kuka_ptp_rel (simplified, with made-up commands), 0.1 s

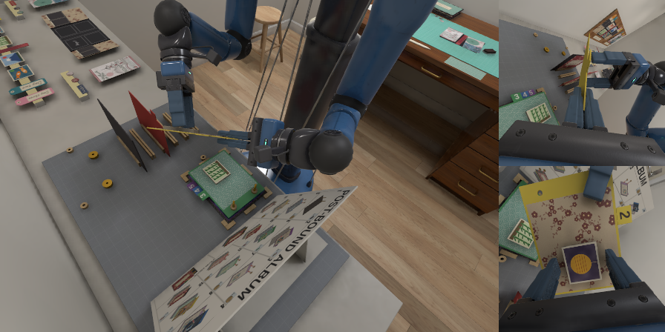R joints -16 0 129 31 -89 69, 464 11 246, 40 65 -65, 49 45 75, 75. L joints 19 -9 127 71 -96 163, 426 115 258, 37 -86 -34, -56 -50 66, 6. Torso joints 717. Base. Camera 651 390 670, -43 -37 -82, -74 67 8

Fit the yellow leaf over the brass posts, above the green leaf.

R: PTP_REL {A1 -0.17, A2 0.05, A3 -0.34, A4 -0.11, A5 0.32, A6 -0.03}
L: GRIP(0.2)
